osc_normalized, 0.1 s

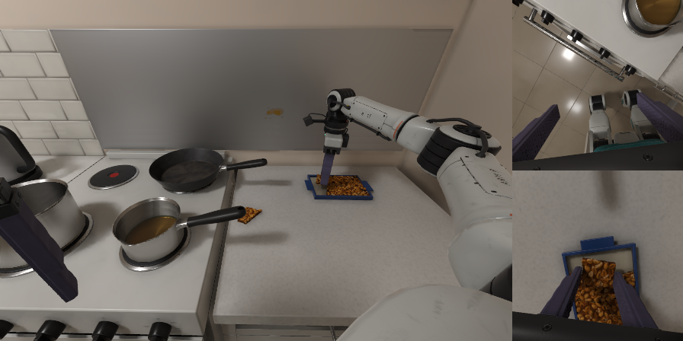R 450 -619 55, -1 1 -100, 55 -84 -2, 52. L 361 94 229, 0 0 -100, 0 -100 0, 128. Base. Head -39 32. Camera 140 -57 448, 66 -54 -53, -63 -78 0

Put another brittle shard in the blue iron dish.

[0.054, -0.029, -0.014, 0.005, -0.002, 0.121, 0.23, 0.000, 0.000, 0.000, 0.000, 0.000, 0.000, -1.00, 0.000, 0.000, 0.000, 0.000, 0.000]
